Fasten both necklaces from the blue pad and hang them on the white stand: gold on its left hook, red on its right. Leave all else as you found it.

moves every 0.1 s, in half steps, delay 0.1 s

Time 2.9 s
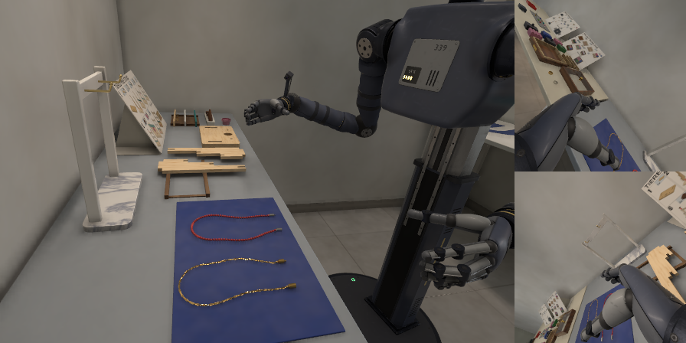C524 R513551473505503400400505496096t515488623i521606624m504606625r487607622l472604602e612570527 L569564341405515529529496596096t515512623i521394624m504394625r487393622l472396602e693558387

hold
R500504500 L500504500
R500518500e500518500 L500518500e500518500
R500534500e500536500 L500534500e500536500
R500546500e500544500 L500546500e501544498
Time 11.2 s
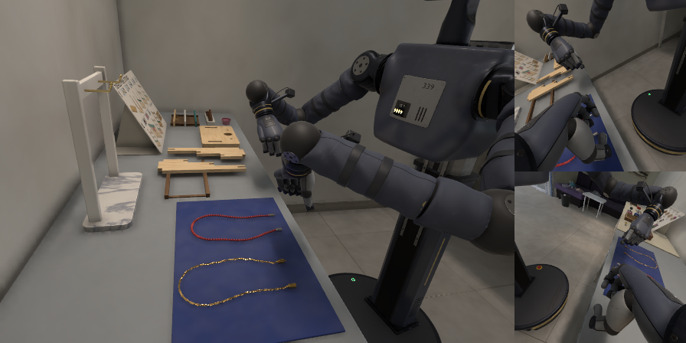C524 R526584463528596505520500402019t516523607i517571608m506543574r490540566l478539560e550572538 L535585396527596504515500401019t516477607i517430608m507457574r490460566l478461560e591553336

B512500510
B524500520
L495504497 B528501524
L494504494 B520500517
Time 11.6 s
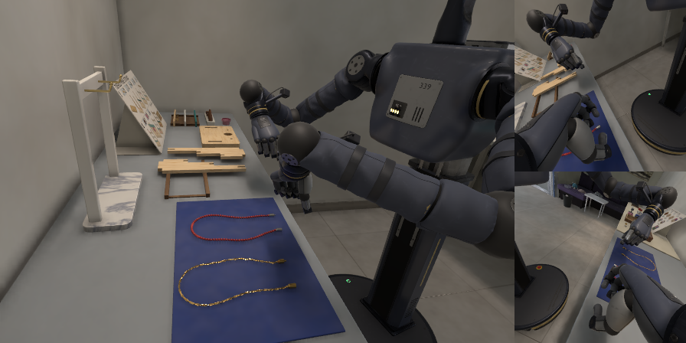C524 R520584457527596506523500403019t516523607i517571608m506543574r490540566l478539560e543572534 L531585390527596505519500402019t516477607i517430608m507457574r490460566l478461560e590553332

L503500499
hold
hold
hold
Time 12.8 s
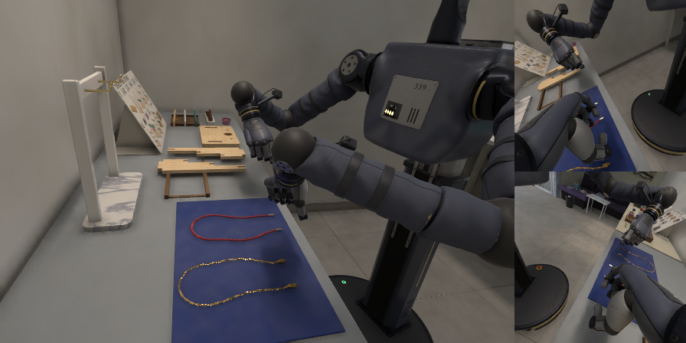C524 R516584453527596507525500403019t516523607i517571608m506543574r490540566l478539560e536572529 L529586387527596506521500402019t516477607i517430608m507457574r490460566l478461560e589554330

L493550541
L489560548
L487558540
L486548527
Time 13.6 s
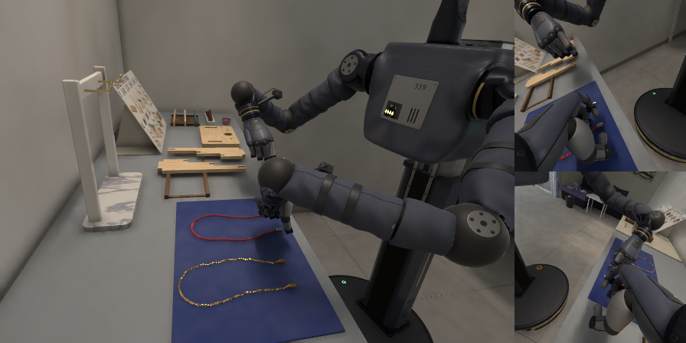C524 R516584453527596507525500403019t516523607i517571608m506543574r490540566l478539560e536572529 L525603399527596506521500402019t516477607i517430608m507457574r490460566l478461560e585561338

hold
hold
hold
L496508502t501495500i500505500
L493518507500498500500
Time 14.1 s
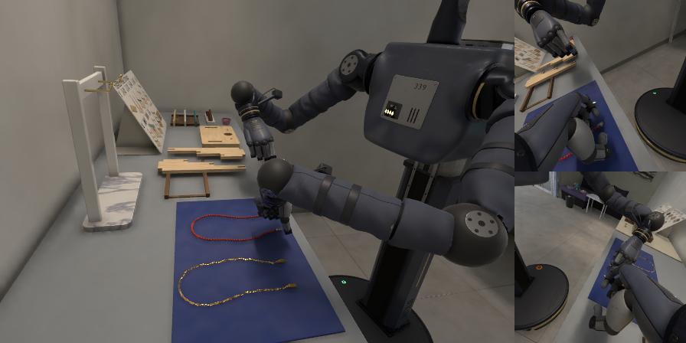C524 R516584453527596507525500403019t516523607i517571608m506543574r490540566l478539560e536572529 L525604399527596506521500402018t516477607i517430608m507457574r490460566l478461560e585562339

L490526510
L490528510500498500500t500498500i500502500
L493522507t500501500i500501500
L497516505t500499498i501505498m500500499r500500499l501500499
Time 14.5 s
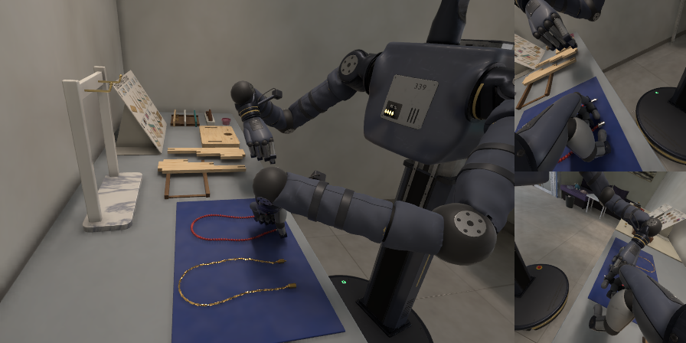C524 R516584453527596507525500403019t516523607i517571608m506543574r490540566l478539560e536572529 L523609401527596506522500402011t517472607i517435608m507457574r490460566l478461560e584563342

L498512503t500499500i500501500m499500500r501500500l501500500
L498508503t500497499i500503499r500500499l500500499
Lt500500501i499498501m500500501r500500501l500500501
Ll500500501
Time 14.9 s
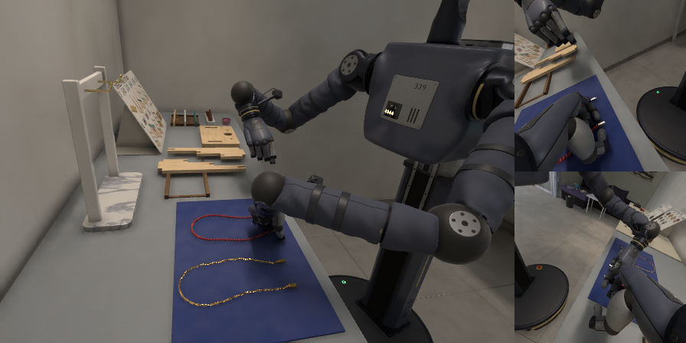C524 R516584453527596507525500403019t516523607i517571608m506543574r490540566l478539560e536572529 L522612402527596506522500402008t517470606i518437607m506457574r490460566l479461559e583564343

Li500498501l501500500
Li500499500
Lt500496500i500504500r500500499
Lt500495500i500505500
Li500505500
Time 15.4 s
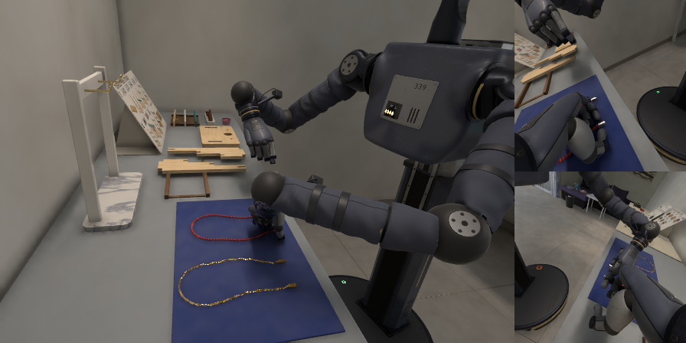C524 R516584453527596507525500403019t516523607i517571608m506543574r490540566l478539560e536572529 L522612402527596506522500402007t517469607i518437608m506457574r490460566l479461560e583564343

Li500505500
Lt500499500i501505500
Lt500498500i501505500
Lt500497500i501505500
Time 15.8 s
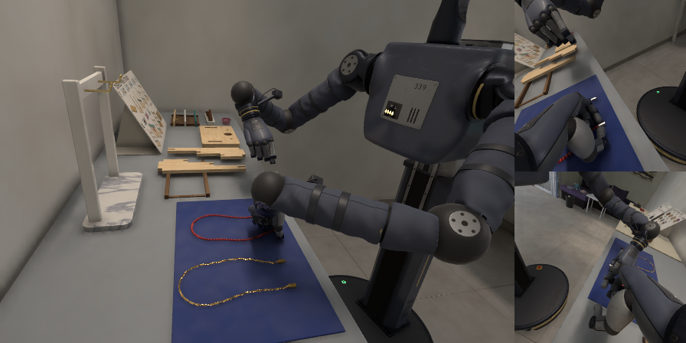C524 R516584453527596507525500403019t516523607i517571608m506543574r490540566l478539560e536572529 L522612402527596506522500402000t517466607i519443608m506457574r490460566l479461559e583564343

Lt500499500i500501500
Lt500499498i500503498m500500499
Lt501496496i501505496m500500497r500500497l500500498
Lt501493496i501507495l500500497
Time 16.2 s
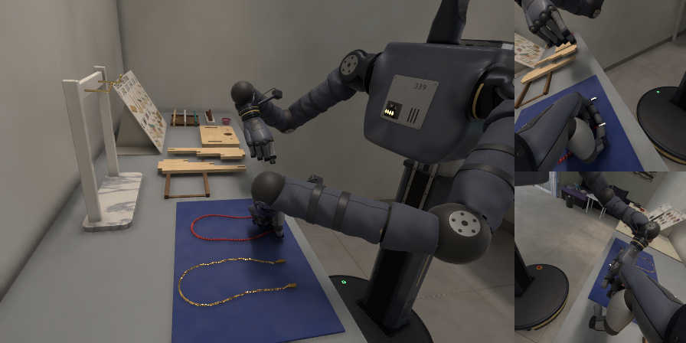C524 R516584453527596507525500403019t516523607i517571608m506543574r490540566l478539560e536572529 L522612402527596506522500402000t517465606i519445608m507457574r490460566l479461559e583564343

L500496500m500500497r500500497
L501492498500498500500i501507497m500500497r500500497l501500497
L502488497502488501500t500496499i501505498m500500497r500500497
L503486495504478505500t500497499i501504498m500500497r500500497l500499498
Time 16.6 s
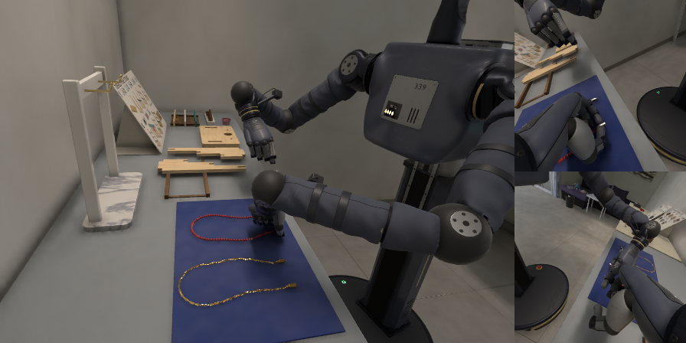C524 R516584453527596507525500403019t516523607i517571608m506543574r490540566l478539560e536572529 L522611401527596507524500403000t518465606i519446608m507457570r490460562l479461555e583564343

L503488492505472506500m500500497r500499497l500499498
L504490491505466506500m500500497e546506466
L506494492504464508500m500499498l500499499
L506496492504464508500r499499499
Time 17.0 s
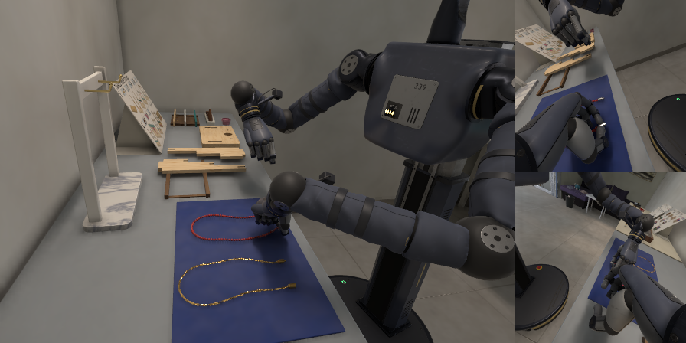C524 R516584453527596507525500403019t516523607i517571608m506543574r490540566l478539560e536572529 L523608400520597515545505411000t517465606i519446608m507456566r491459559l479460553e591566337

L506496492506464509500
L506496492506464509500
L506498492505464506500
R501500498 L506498492505462506500
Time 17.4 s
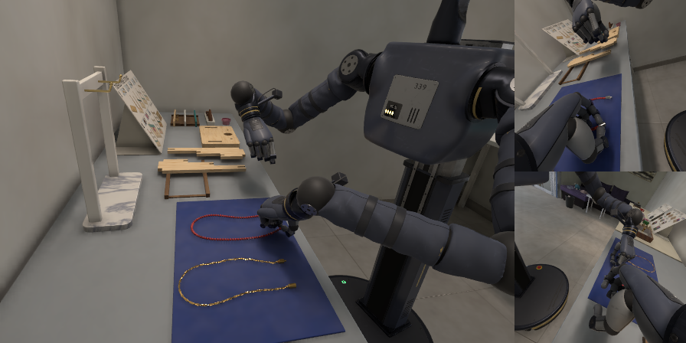C524 R516584453527596507525500403019t516523607i517571608m506543574r490540566l478539560e536572529 L523607399509597523567511427000t517465606i519446608m507456565r490458558l478459553e602568332

R502506490 L506498492506462509500
R504510476 L507500493506464509500
R506516460 L506500492504464508500
R509522448500502500500 L506498492504464508500
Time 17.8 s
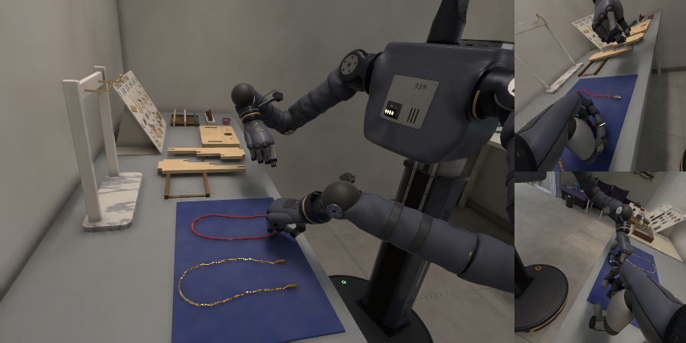C524 R517586448527596507525500403019t516523607i517571608m506543574r490540566l478539560e535574525 L524607397494596528585519452000t517465606i519446608m507456565r490458558l478459553e615572330

R510526444 L506500492504464508500
R510526444 L506500492504464508500r500499500
R509526445 L506500495504464508500t501495498i501505497m500500499r500499499l500500499
R507528444499502502500 L505500496504464508500m500500498l500499499
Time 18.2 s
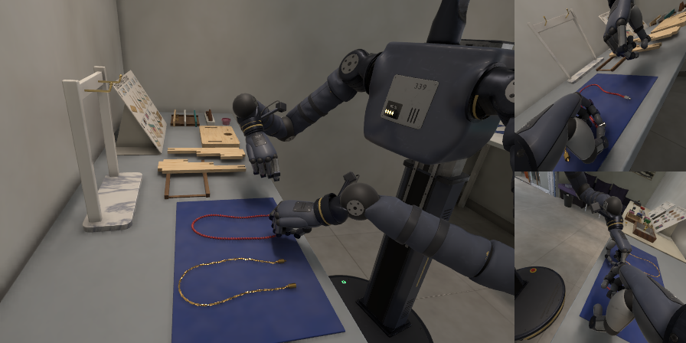C524 R519592436528596507524500403019t516523607i517571608m506543574r490540566l478539560e534578516 L525607395481594528594526477000t517465606i519446608m507456565r490458558l478459553e625579334

R508530447 L506500495504462508500t501494498i501506497r500499498
R507532451 L506500495504462508500t501494497i501507496m500499499l500499499
R501532464 L505500493504464508500t501493496
R499532477 L503500495504464508500i501508495
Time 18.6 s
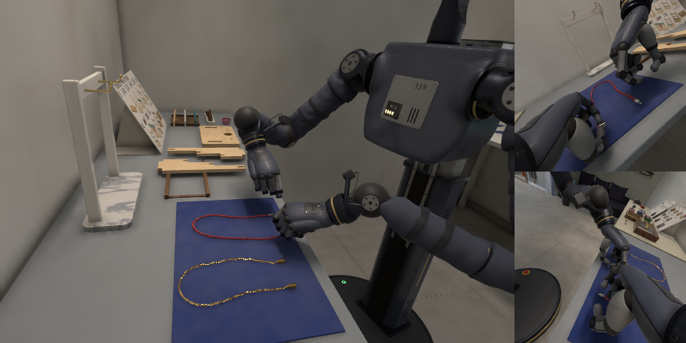C524 R520599425527596507524500403019t516523607i517571608m506543574r490540566l478539560e534581509 L526607394468592524595532505000t518465606i519446608m507455563r490457556l478458551e633588346

R497524486 L505500496504464508500
R498516492 L505500496504464508500
R499510494 L505500496503468507500m500500499
R499508497 L502500497502476504500
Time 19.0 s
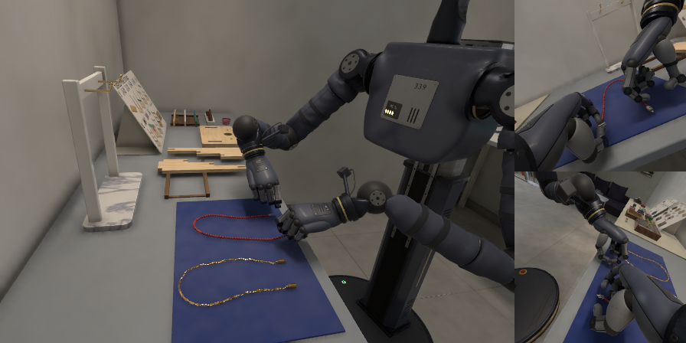C524 R520603423527596507524500403019t516523607i517571608m506543574r490540566l478539560e535582507 L526606392459589519589536528000t518465606i519446608m507455563r490457556l478458551e639594358

L501500498501488503500t500494497i501506496
Lt500496498i501504497
Lt500497499i501503498m500500501l501501500
Lm500501502r500500501l501501501
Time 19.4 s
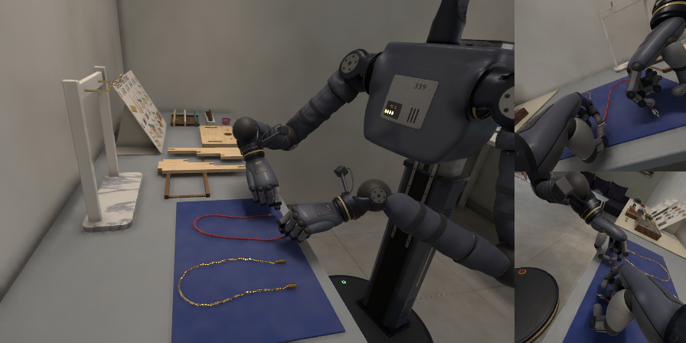C524 R520604423527596506524500403019t516523607i517571608m506543574r490540566l478539560e535582507 L526606392456588516586537535000t518465606i519446608m507455562r490457556l478458551e642596365

R501500498t501505500i500496500
R497508493500502500500i500495500 Lr500501501
R495518489i500495500
R495524487502502501500t500500499i500499500
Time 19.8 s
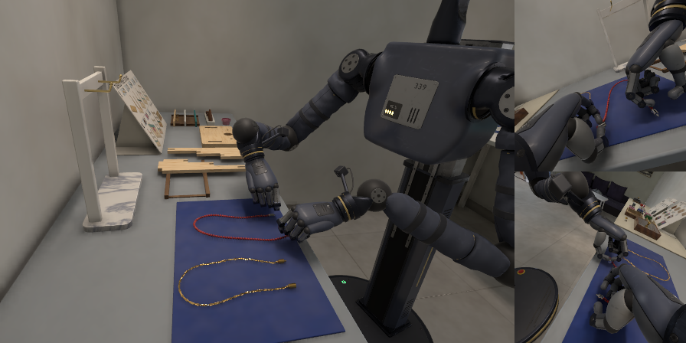C524 R519605422527596506523500403013t517528607i517567608m506543574r490540566l478539560e535582507 L526606392456588516586537535000t518465606i519446608m507456564r490458557l478459552e641596365

R494528484502504501500t500500499i501498499m500500499r500500499l501500499
R495524487i500499500m500501500r500501500l501500500
R497518493i500497499m500500499r500500499
R498512496t500504499i500495498m500500498r500500498l500500499
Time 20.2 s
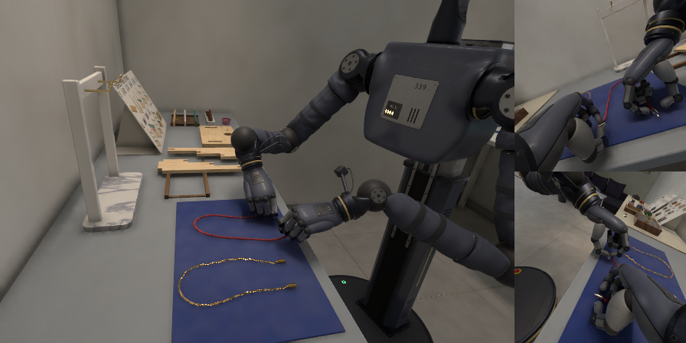C524 R518610419527596507521501402012t517528606i518565608m506544574r490540566l479539559e536583505 L526606392456588516586537535000t518465606i519446608m507456564r490458557l478459552e641596365

R499508497t500501500i500499500m500500501r500499500l500499500
Ri499502501r500500501l500500501
Rt500499501i499503501l500500501
Ri500501500
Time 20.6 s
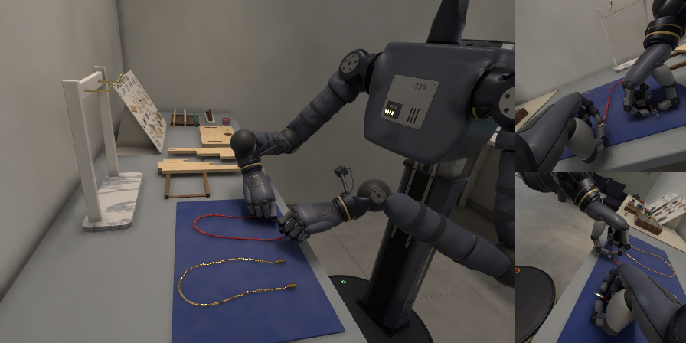C524 R518612418527596506521501402010t517529606i518564608m506544574r490540566l479539560e536584504 L526606392456588516586537535000t518465606i519446608m507456564r490458557l478459552e641596365

hold
Rt500504500i500496500
Rt500505500i500495500
hold
Ri500495500
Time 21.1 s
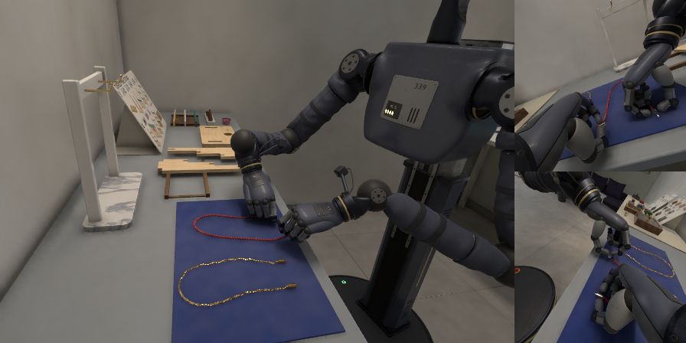C524 R518612419527596506521501402005t517533606i518561608m506544575r490540566l479539560e536584504 L526606392456588516586537535000t518465606i519446608m507456564r490458557l478459552e641596365

Rt500501500i500495500
Rt500502500i500495500
Rt500502500i500495500
Rt500503500i500495500
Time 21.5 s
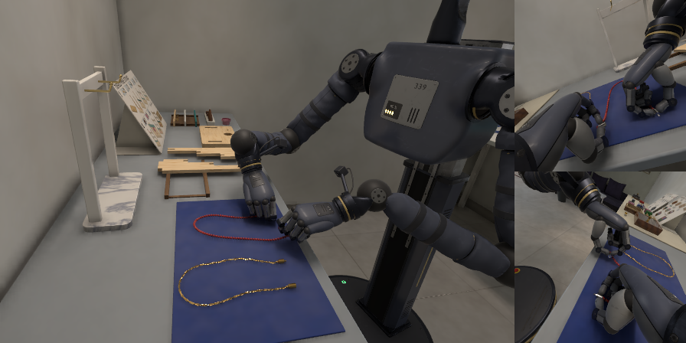C524 R518612419527596506521501402000t517535607i518556608m506544575r490540566l479539560e536584504 L526606392456588516586537535000t518465606i519446608m507456564r490458557l478459552e641596365

Rt500500499i500498499m500500499
Rt501503497i501496497m500500497r500500498l500500498
Rt501506495i501494495r500500497l501500497
Rt501507496m500500497r500500497
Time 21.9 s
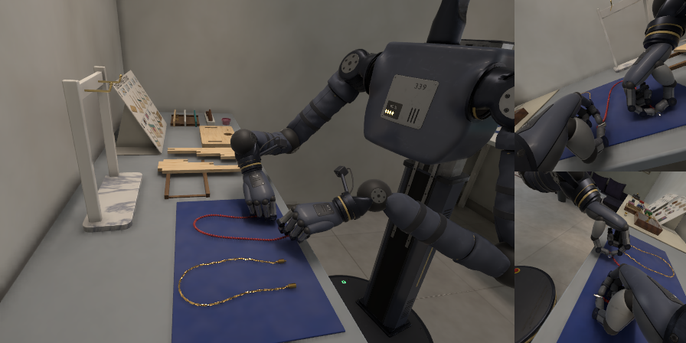C524 R518612419527596506521501402000t518536606i519554608m506544572r490540564l479539558e536584504 L526606392456588516586537535000t518465606i519446608m507456564r490458557l478459552e641596365

Rt501508497i502493496m500500497r500500497l501501497
R500496500m500500497r500500497
R500492500500502500500t500505498i501495497m500500497r500500497l500500498
R500488500500510500500t500503499i499496498m500500497r500500497l500500498
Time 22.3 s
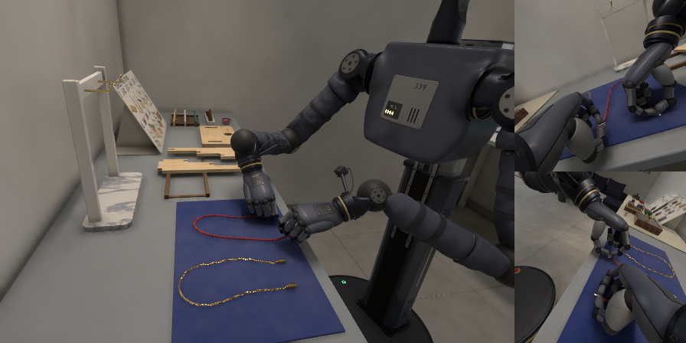C524 R518611419527596506521501402000t518536606i521554608m506544569r490540561l479540555e536584504 L526606392456588516586537535000t518465606i519446608m507456564r490458557l478459552e641596365

R499488502501520498500m500500497l500500498
R499488504502528497500m500500497r500501498l500501498e519510511
R499492504502534497500
R498494503502536497500
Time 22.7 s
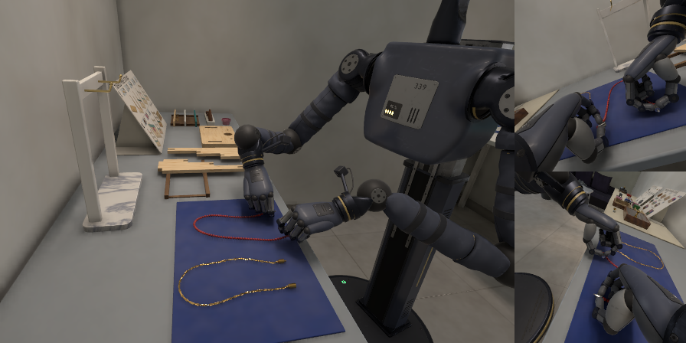C524 R518609419529596503504501400000t518536606i519554608m507544565r491540558l479540553e538585506 L526606392456588516586537535000t518465606i519446608m507456564r490458557l478459552e641596365

R498496503505536496500r499502500
R498498503505536496500
R499498504504534498500m500501500r499501499
R499498504502534497500
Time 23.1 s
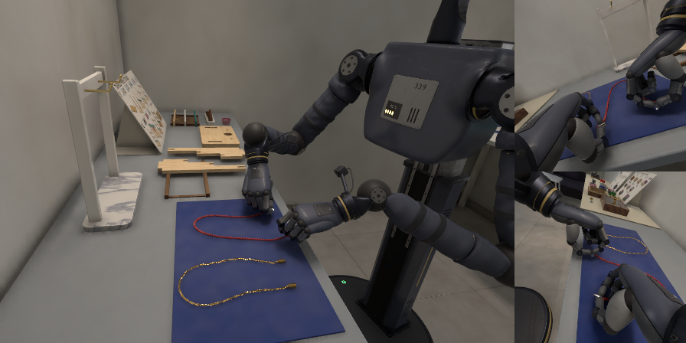C524 R518608419532595497477505403000t518536606i519554608m507544565r490542558l479541552e543587509 L526606392456588516586537535000t518465606i519446608m507456564r490458557l478459552e641596365

R499498504502536497500t500504498i501495497m500501499l500501499
R499500504504536498500r500501499
R499500504504534498500
R501500503502534497500m500500499r500501499
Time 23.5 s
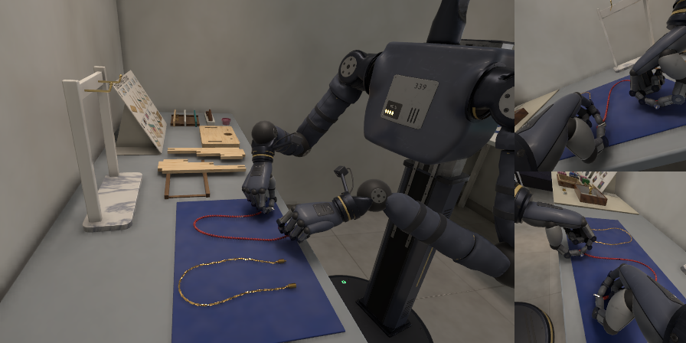C524 R517608420532594491452507412000t518536606i519554608m507545564r490543557l478542552e548589511 L526606392456588516586537535000t518465606i519446608m507456564r490458557l478459552e641596365

R499500504504534498500 L499500502
R499500504505534496500 L498502506
R499500502502536497500 L496502512
R501500503504536498500 L494504520
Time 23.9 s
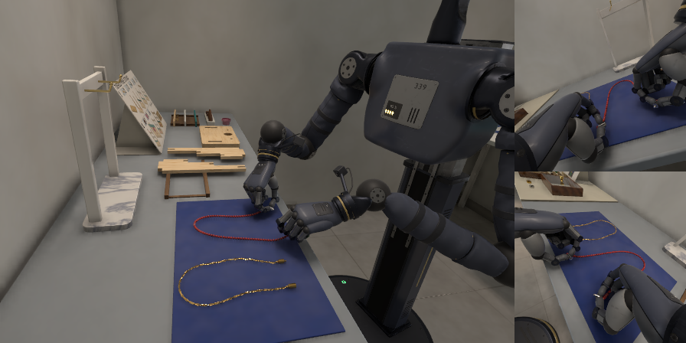C524 R517608421531594484431511428000t518536606i519554608m507545563r490543556l478542551e554591511 L526607393456588516586537535000t518465606i519446608m507456564r490458557l478459552e641596365

R501500503504534498500 L492504526
R502500501503534495500 L489506529
R502500501505536496500 L491506528500498500500
R500500500504536498500 L491504528
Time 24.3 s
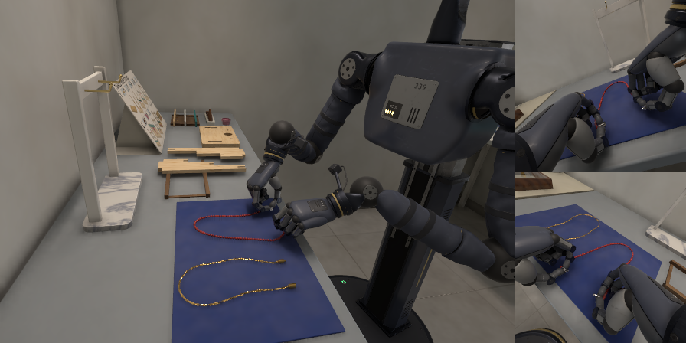C524 R517608421529593478415514449000t518536606i519554608m507545563r490543556l478542551e559594508 L524608398456588516586537535000t518465606i519446608m507456564r490458557l478459552e639598370

R503502495504532498500 L491504528e487504515
R507504483504524498500 L491502523e485502504
R511506471501514498500 L493500517e487500498
R508504474 L495500514e487500494
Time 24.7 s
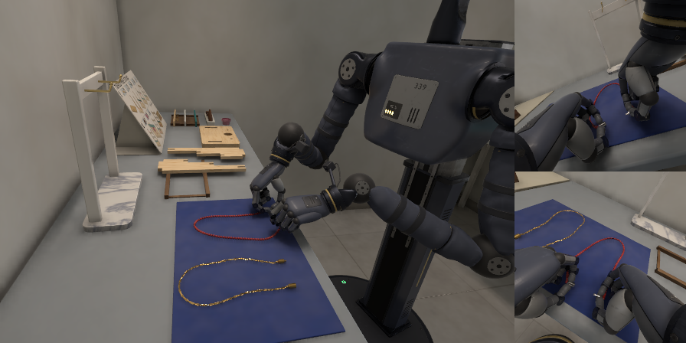C524 R518609418525593475406517470000t518536606i519554608m507545563r490543556l478542551e564597500 L522608404455588516586537536000t518465606i519446608m507456564r490458557l478459552e636599374

R506500485 L498500510e490500490
R503500492 L497500508
R502500497 L498500506
R501500498
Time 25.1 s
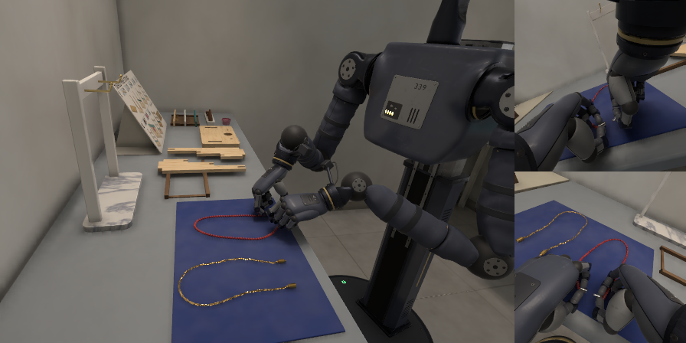C524 R519609415525593474406517470000t518536606i519554608m507545563r490543556l478542551e564597498 L521608406456588515586537536000t518465606i519446608m507456564r490458557l478459552e634599373

R501500498
L500500500
hold
Lt499497499i500504497m500500501r500500501l500500501
L500500500
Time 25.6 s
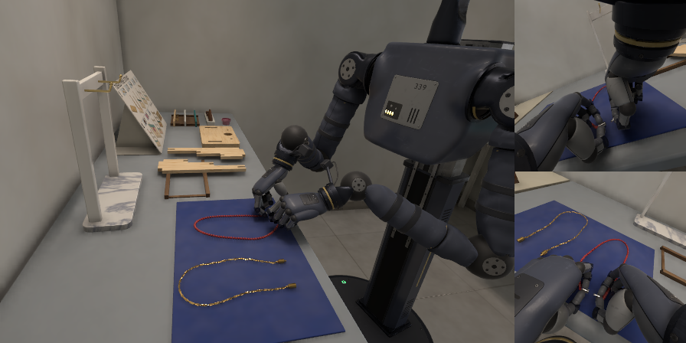C524 R519609415525593474406517470000t518536606i519554608m507545563r490543556l478542551e564597498 L521609406456588515586537536000t518465606i519446608m507456564r490458557l478459552e634599373

hold
hold
R499498497508500503500 L499498502496498499500
R501498496514498505500 L501498503491498496500
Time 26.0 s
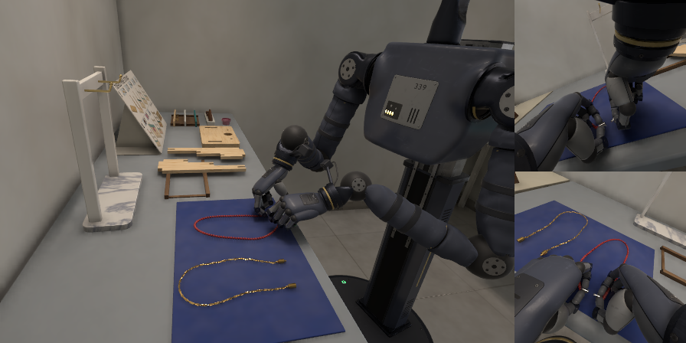C524 R519609415524594477406517470000t518536606i519554608m507545563r490543556l478542551e564597497 L521608406456588514586537536000t517465606i519446608m507456565r490458558l478459553e633599374

R501496496514498505500 L499498504489496495500
R501498496512498504500e475494487 L499496504491496496500
R501498496509500501500e472492498 L499498504494498498500
R501500498504500501500 L499500504
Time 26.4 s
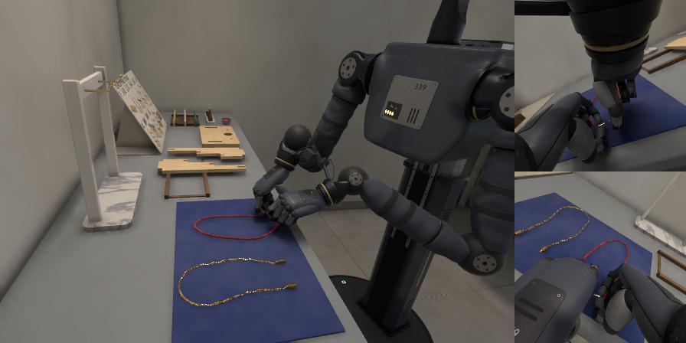C524 R519608414522596485406517470000t518536606i519554608m507545563r490543556l478542551e560597495 L521608407458590508586537535000t517465606i519446608m507456565r490458558l478459553e632599376

R502500497e489496505
L499500502
L499500502
hold
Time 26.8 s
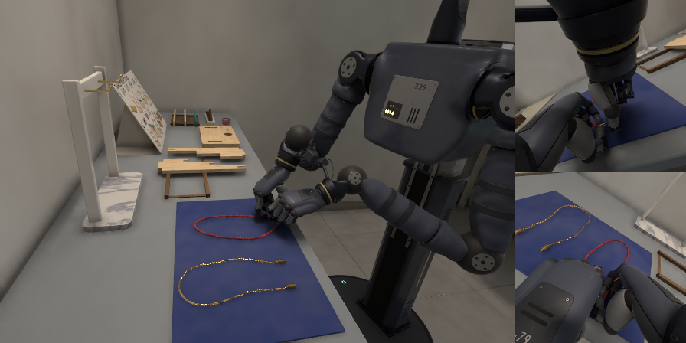C524 R519608414522597486406517471000t518536606i519554608m507545563r490543556l478542551e557596495 L521608407458590507586537535000t517465606i519446608m507456565r490458558l478459553e631599377

hold
Rt500506498i501493496 Lt501496499i501505497
Rt501510495i502489493m500500501r500499500 Lt501492497i502509495
R501500498t502514493i504485490 Lt502489495i503511493r500500499l501500499
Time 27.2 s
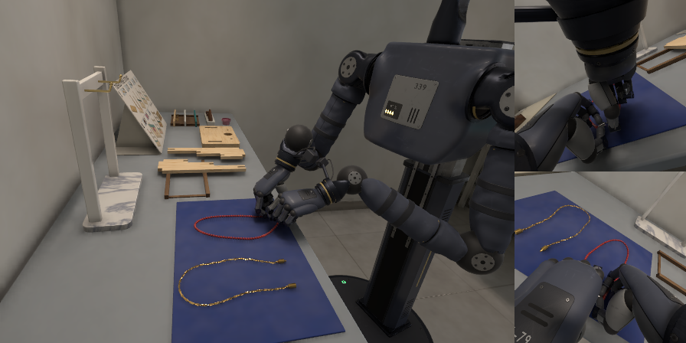C524 R519608414522597486406517471000t517536606i519554608m507545563r490543556l478542551e557596495 L521608407458590507586537535000t517465607i519446608m507456565r490458558l478459553e631599377

Rt502515492 L499500502m500499499r500499498
Rt501511495i502488492m500500499r500501499 Lt502488494i503512492m500499498
R501500496 L499498504l500499499
R502500494t501513493i503486490 L499498504t502486492i503514490
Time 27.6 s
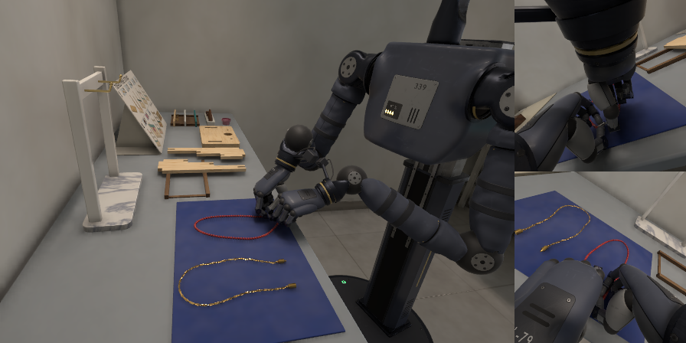C524 R519608414522597486406517471000t517536606i519554608m507545563r490543556l478542551e557596495 L521608407458590507586537535000t517465607i519446608m507455563r490457557l479459552e631599377

Rt502516491i504484488 L498500506t502484491i504516488
R505500493t503518489i504482486 L497500508t502481489i504518486
R504500491t503520487i505480484 L498498510t503480487i505520484
R505500489t503522485i505478482 L496498512t504478486i505522482
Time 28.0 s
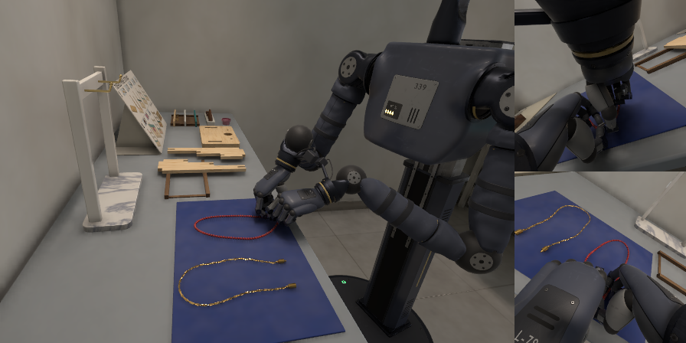C524 R520608413522597486406517471000t517537606i519554608m507545563r490543556l478542551e557596495 L520608408458590507586537535000t516464606i519446608m507455563r490457557l478458551e631599378

R505500489t504523485i506478481 L496498512t505478486i505523481
R506498487 L497498515
R506498487 L497498515
hold
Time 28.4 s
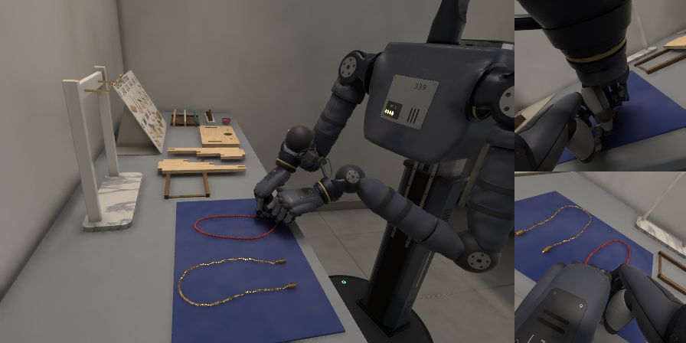C524 R520608412522597486406517471000t517537606i519554608m507545563r490543556l478542551e557596494 L520608408458591507586537535000t514463606i519446609m507455563r490457557l478458551e630599379

L498498513
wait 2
R505500493 L500500510
R502502497 L501502506t508478485r499500499
R501502498 L502502501
R499502502 L503502499
